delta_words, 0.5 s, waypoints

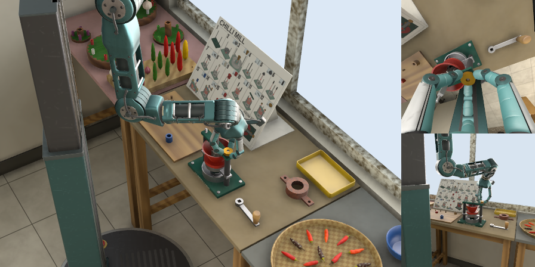R 87 1422 1455, -4 100 7, -40 5 -92, 25, tips 0 -21 152, 18 10 152, -18 10 152. Base. Camera 1590, 0 68 73, 100 0 0

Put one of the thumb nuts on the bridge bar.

R left 1 tipnear 2 cw 45 tipleft 3 open 1t500499500i501500500m499501500
